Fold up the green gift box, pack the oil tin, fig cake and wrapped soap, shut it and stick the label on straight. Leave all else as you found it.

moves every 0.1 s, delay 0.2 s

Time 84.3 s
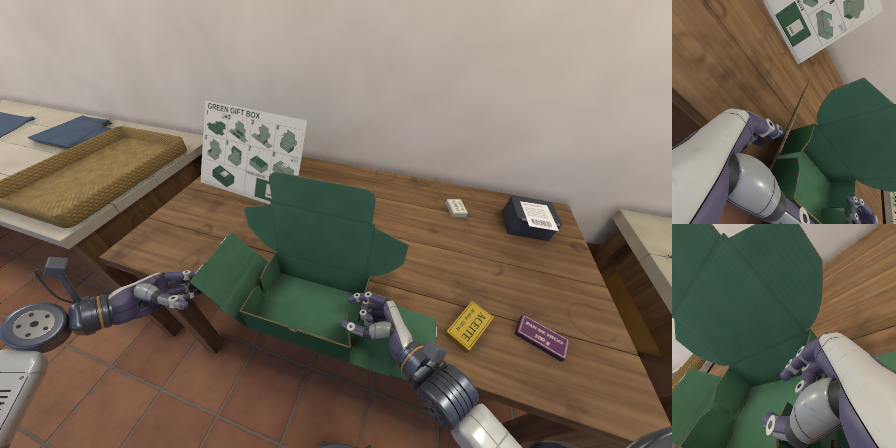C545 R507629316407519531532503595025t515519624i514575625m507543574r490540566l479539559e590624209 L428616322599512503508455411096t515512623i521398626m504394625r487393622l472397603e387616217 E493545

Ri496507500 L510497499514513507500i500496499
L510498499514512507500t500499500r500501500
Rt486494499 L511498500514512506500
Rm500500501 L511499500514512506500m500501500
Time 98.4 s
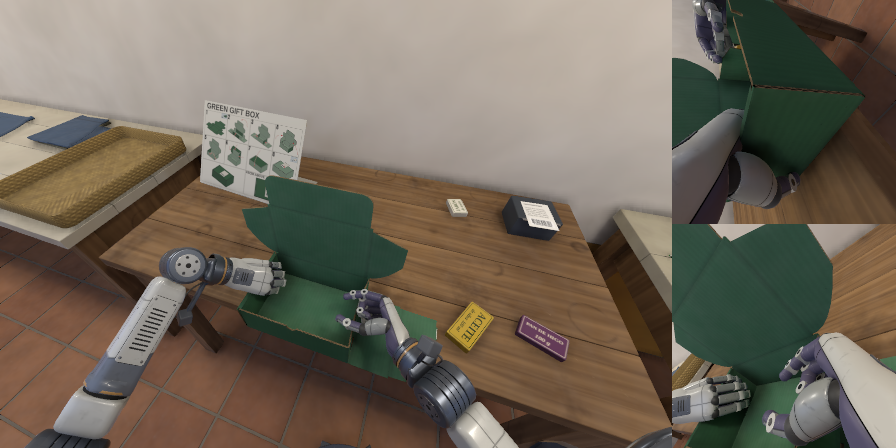C545 R505626316407520531532504594023t516521625i515573626m506544573r490540564l479539558e587625209 L457644343516581557404499529009t516463624i521440624m504438624r488440622l473440609e402624252 E493545

R525497494499501500500t500496500i500504500l500500501 L498495501503502498500t499508500i500495501m500497501r500494500l500493500
R527496493499501500500 L498495502503502498500
R526497492499501500500t500496500i500504500 L499496501502502498500t499508500i500495500m500496500r500493500l500493500
R524497493 L499496501501502498500t500504500i500497500r500497500l500497500
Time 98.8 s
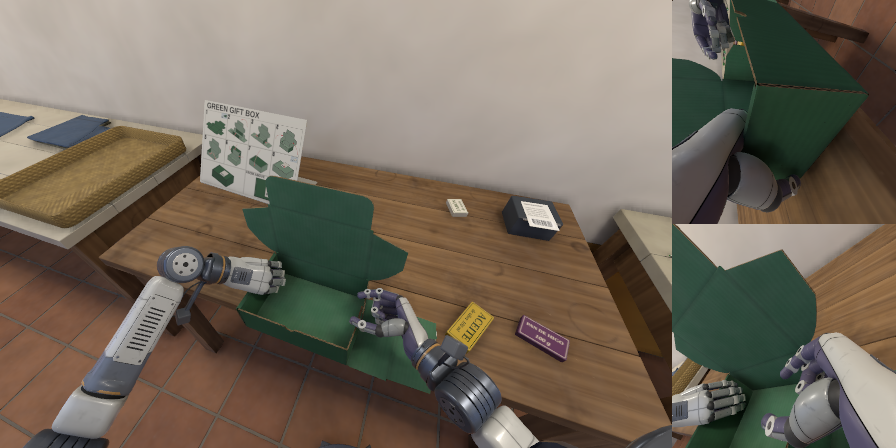C545 R515623313407521531533505594030t515516625i515578626m506544574r490540566l479539560e596618206 L457642343519579558405500531019t515470624i521435625m504435625r488435622l473434609e401623252 E493545

R515498496 L499491499499502499500t500506500i500495500m500495500r500495500l500494500
R507499499499500500500 L498483497496501501500t500503500i500497500m500497500r500497500l500497500
R501500500 L497476495494500502500t500506500i500495500m500495500r500495500l500495500
L497473493493499503500t500502500i500498500m500498500r500498500l500499500
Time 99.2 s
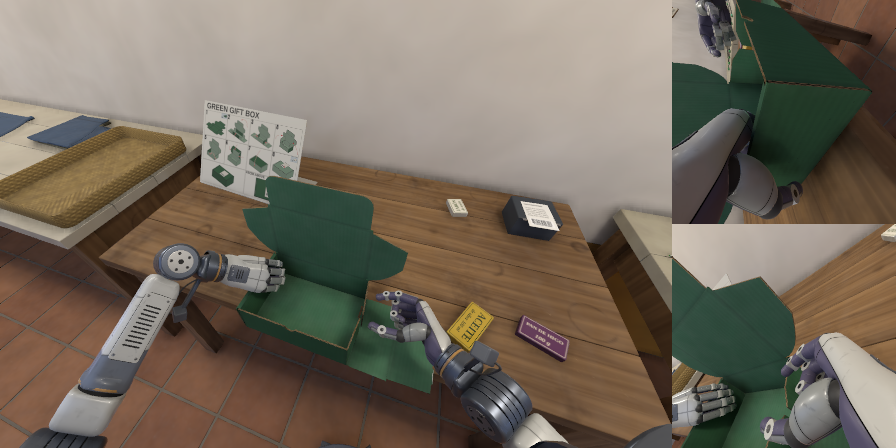C545 R522622311408521532534506594033t515514625i515580626m506544574r490540566l479539560e602613204 L457640343521579557406501534029t515475624i521431625m504431625r487431622l473428609e401623253 E493545

L501464491490498505500l500499500
L506455488487496506500t500498500i500503500m500502500r500502500l500502500
L519462486484495507500t500496500i500502500m500501500
L532481483482496506500t500498500i500502500m500502500r500503500l500502500
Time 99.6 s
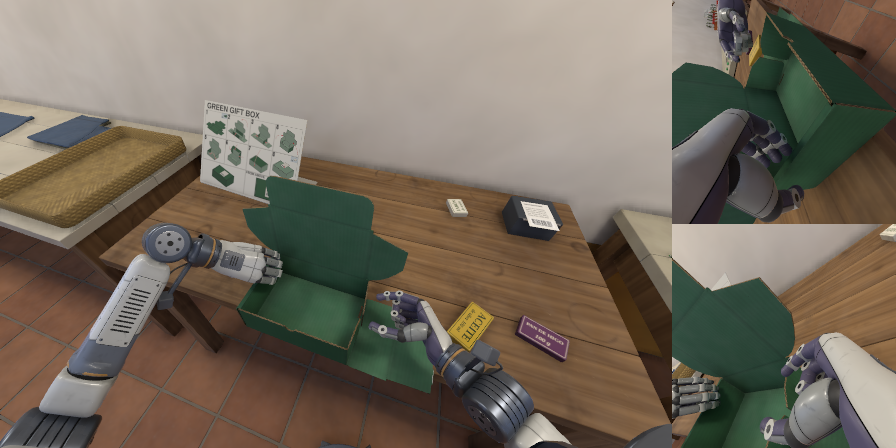C545 R522622311408522532534507594033t515513625i515580626m506544574r490540566l479539560e603612204 L456627340516586548405500532034t515478624i521428625m504428625r487428622l472426609e398619258 E493545

L538508485481498504500t500497500i500501500l500502500e526503522
L537529488480498503500t500499500i500502500m500502500r500502500l500502500
L529544494480498503500t500498500m500501500
L522549498482498503500t500501500i500501500r500499500l500499500
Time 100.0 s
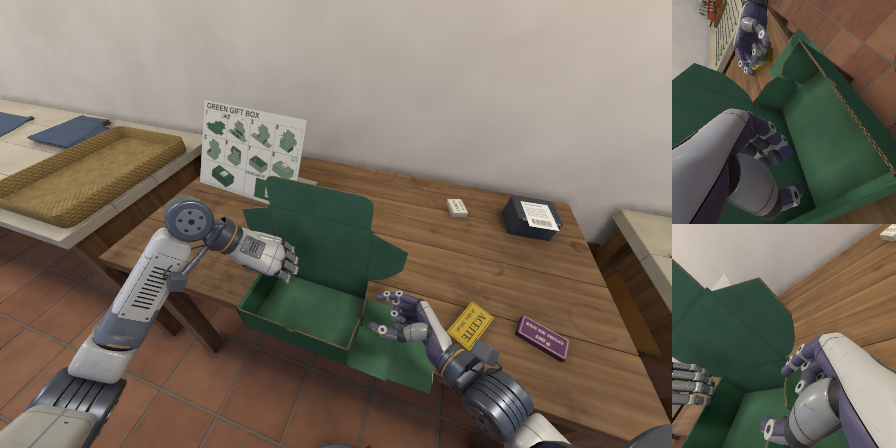C545 R522622311408521532534507594033t515513625i515580626m506544574r490540566l479539560e602612204 L469625332507597523404500527028t515474624i521431625m504431625r487431622l472429609e406616271 E493545

L514543504488498502500i500499500r500499500l500499500
L508533508495499501500t500502500
L504524508
L502520506
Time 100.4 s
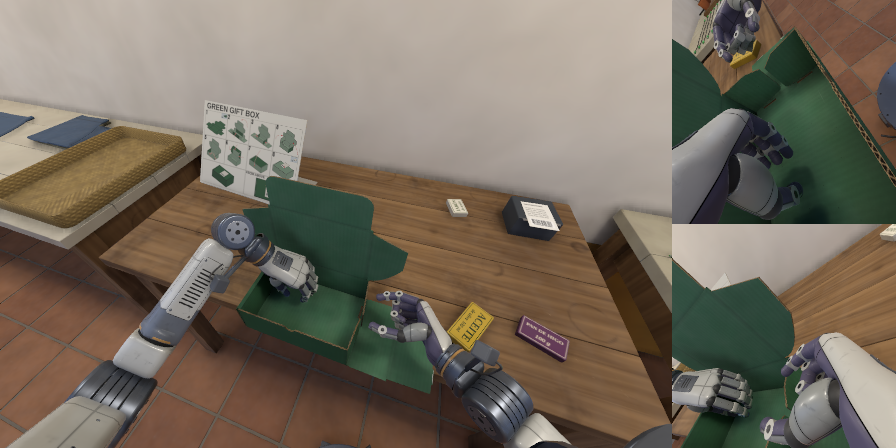C545 R522622311408522532534507594033t515513625i515580626m506544574r490540566l479539560e602612203 L476641332503600506403501524028t515475624i521431625m504431625r487431622l472429609e412618273 E493545

L501516503
L500515501
L500517501
L499517501t499498500
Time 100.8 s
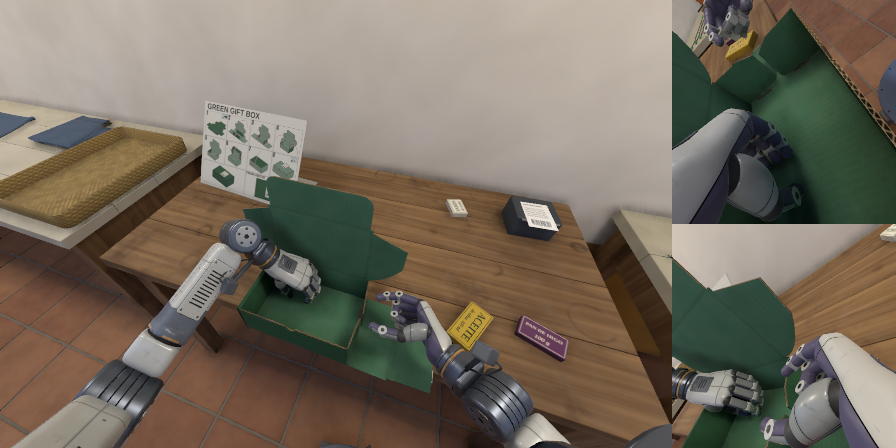C545 R522622311408521532534506594033t515513625i515580626m506544574r490540566l479539560e602612205 L477646335503600507403501524030t516476624i521431625m504431625r487431622l472429609e414619274 E493545

Lt499496500i500501500m500501500
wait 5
R500500503
hold
hold
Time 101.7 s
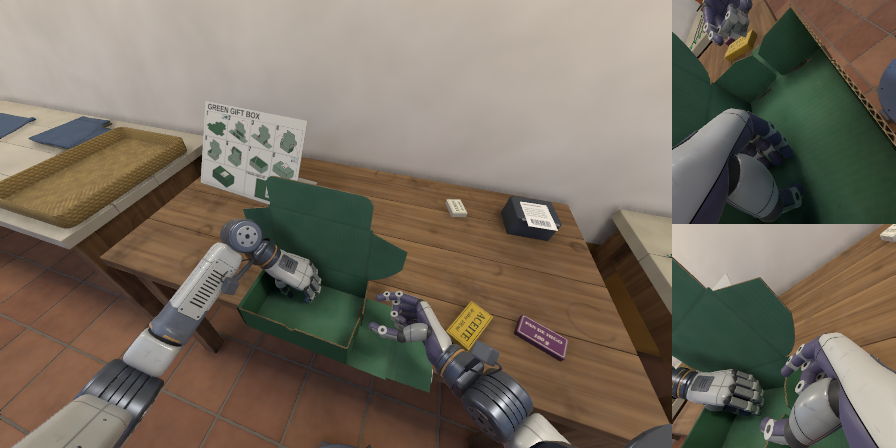C545 R522622311408521532534506594033t515513625i515580626m506544574r490540566l479539560e602612205 L477646335502600507403501524030t516477624i521432625m504432625r487431622l472429609e414619274 E493545

R500501503
hold
Ri500501500
Rt500495501i501506501m500500508r500499503
Rt500487501i502515501m499509529r500498518l501498510
Rt500480499i504520499m498536546r497519546l500505533
Rt500480498i505518498m498560540r497551552l496534547
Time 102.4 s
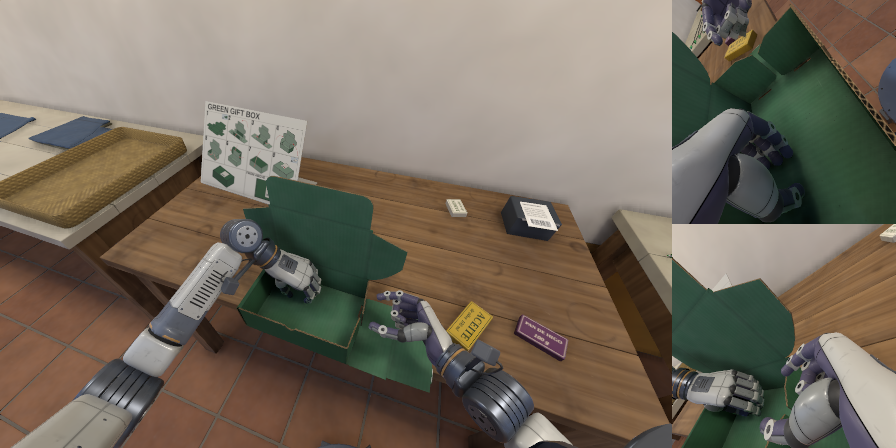C545 R522622312408521532534506594035t515512625i515582626m506543576r490540567l479539560e603612205 L477646335502600507403501524030t516477624i521432625m504432625r487431622l472429609e414619274 E493545

Ri502511497m499553520r497566534l491562532
Ri502505499m499527503r500548509l493555511
Rm500510499r501519498l498530496
Rr501507498l501510496
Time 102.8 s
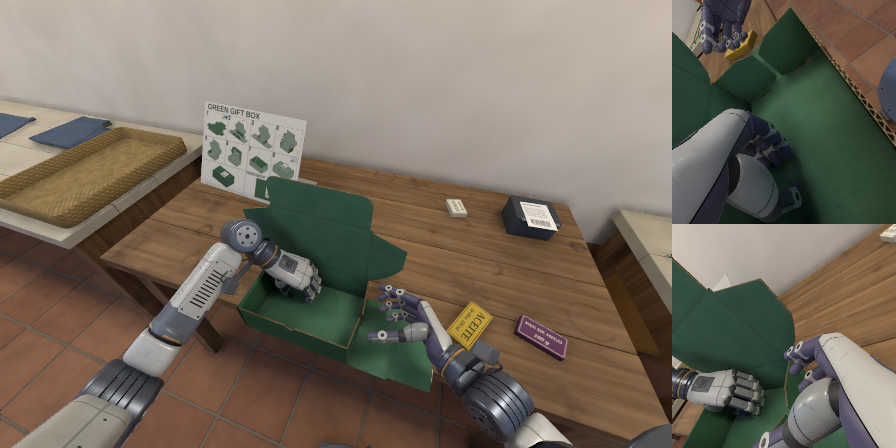C545 R522622312408521532534506594096t515490623i520604625m504597626r487584624l475570609e603612205 L477646335502600507403501524030t516477624i521432625m504432625r487431622l472429609e414619274 E493545

Rl500506497
hold
hold
Rl500501499
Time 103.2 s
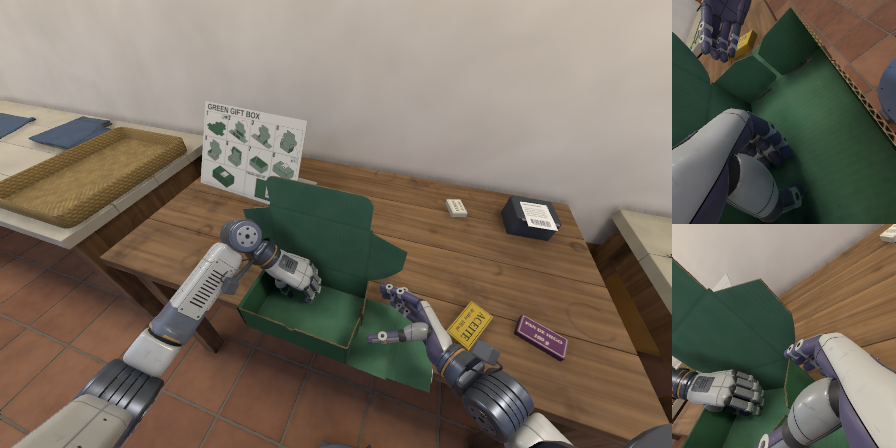C545 R522622312408521532534506594096t515488623i521606624m504606625r488606622l472601604e603612205 L477646335502600507403501524030t516477624i521432625m504432625r487431622l472429609e414619274 E493545

hold
hold
hold
hold
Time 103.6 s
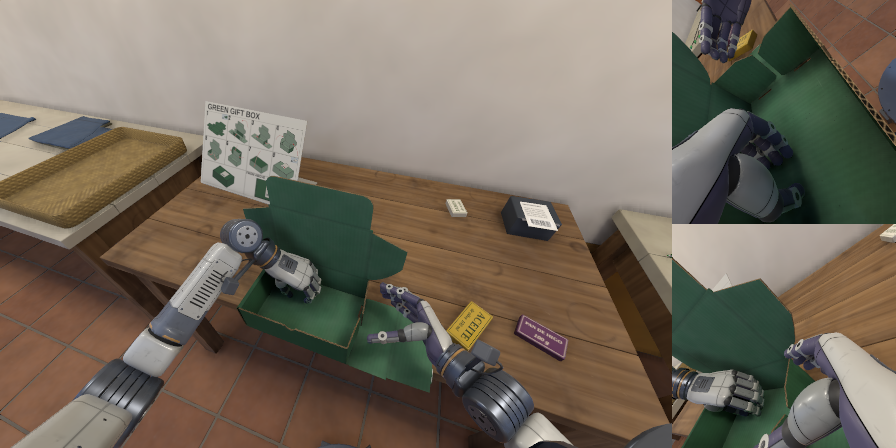C545 R522622312408521532534506594096t515488623i521606624m504606625r488607621l472602603e603612205 L477646335502600507403501524030t516477624i521432625m504432625r487431622l472429609e414619274 E493545

hold
hold
hold
hold
hold
hold
R500502503
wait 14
Re500497500 Le503502493
R500502503e500492500 Le503498492
Re499487500 Le503493491
Re498485500 Le502490491
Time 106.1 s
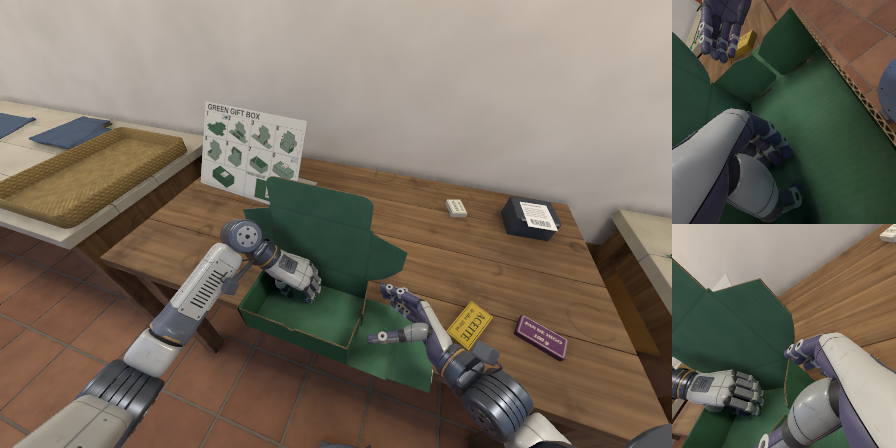C545 R522623312408521532534506594096t515488623i521606624m504606625r488607621l472601604e603613205 L477647335502600507403501524030t516477624i521431625m504432625r487431622l472429609e414620274 E493545

Re498485500 Le503490491
Re498487500 Le502491492
R500501502
hold
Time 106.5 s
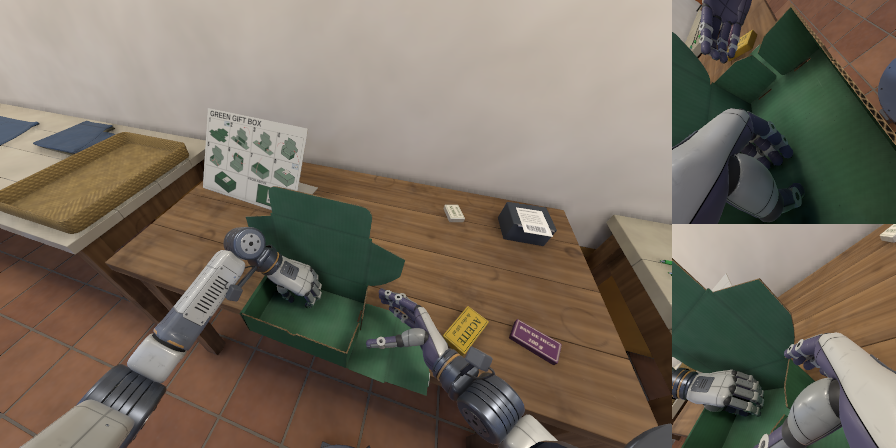C545 R522629312408521532534506594096t515488623i521606624m504606625r488607621l473601604e602614205 L477653335502600507403501524030t516477624i521431625m504432625r487431622l472429609e415621273 E493545

hold
hold
hold
R499501503
hold
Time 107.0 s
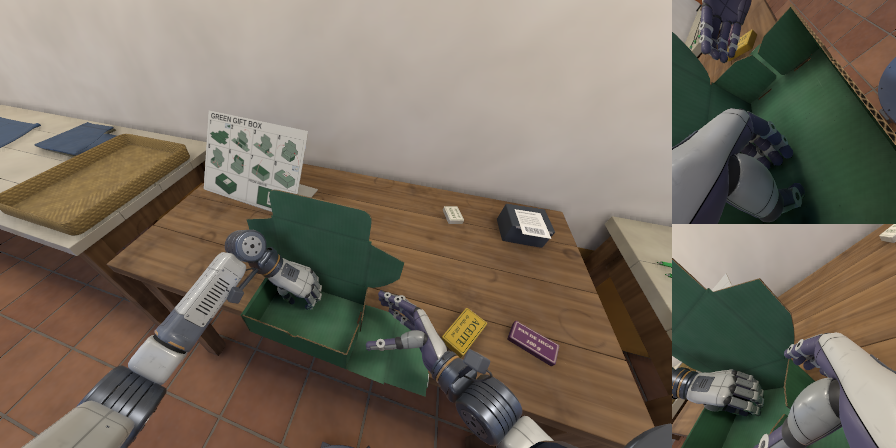C545 R522630312408521532534506594096t515488623i521606624m504606625r488607621l473601604e602613205 L477654335502600507403501524030t516477624i521432625m504432625r487431622l472429609e415621272 E493545

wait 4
R495501488498498507500
R489501472497495513500
R484503458493493516500
R483506454491493515500
R482511453487494513500
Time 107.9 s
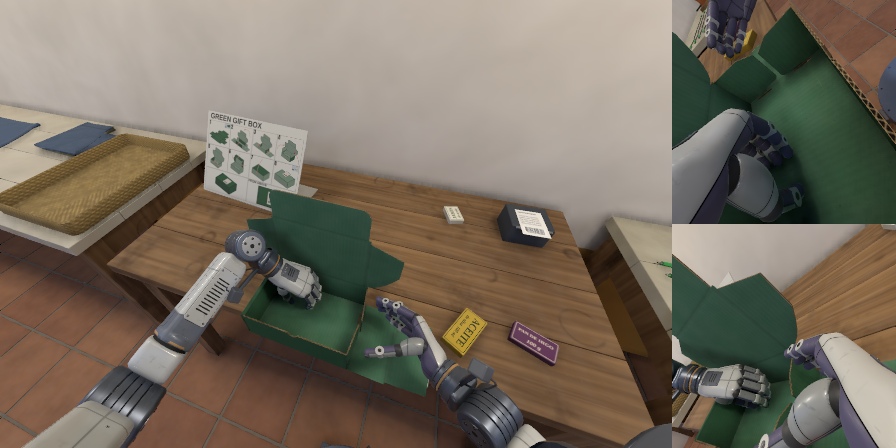C545 R520630306405514529530511595096t515488623i521606624m504606625r488607621l473601604e603610202 L477654335502600507403501524030t517477624i521432625m504432625r487431622l472429609e415621272 E493545

R482517455484494511500
R484523460481495507500
R488529465480497504500
R494536473481501502500
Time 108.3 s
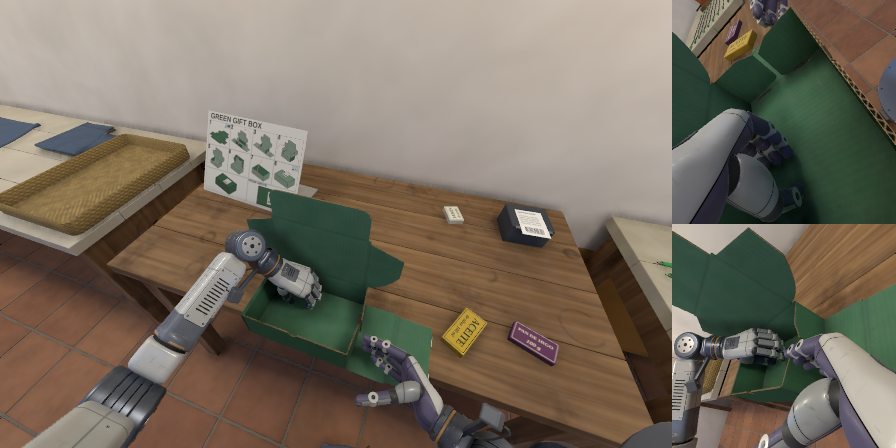C544 R513633287402500520519530594096t515488623i521606624m504606625r488607621l473601604e607602198 L477654335502600507403501524030t516477624i521432625m504432625r487431622l472429609e415621272 E493545

R500542482484504503500
R510542495491508505500
R518538507499512508500e489510502
R522529514506513510500e488513504
